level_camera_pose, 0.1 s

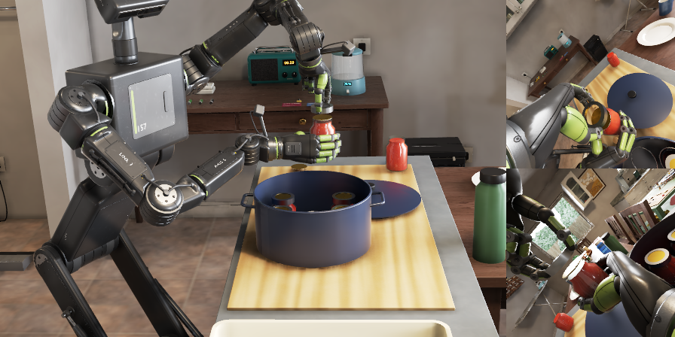R 165 606 1981, 70 7 71, 71 -5 -70, 50, tips 15 11 124, 20 76 125, 4 76 125, -13 78 122, -28 80 109. L 150 519 1975, 0 100 0, -27 0 -96, 51, tips 16 -15 124, 23 -81 125, 6 -80 125, -10 -43 56, -22 -42 51. Base. Camera 1634, -2 33 94, 100 5 0
R541652745570507571571495430050t500500500i500500500m500500500r500500500l500500500 L538630744500600500473500404051t500500500i500500500m500500500r500500500l500500500 B500500500

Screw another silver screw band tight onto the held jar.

R541651745570508571571495430035t501534494i500483497m501488497r500495499l501496500 L538630744497600501473501404036t501474494i499513498m499512497l501501500
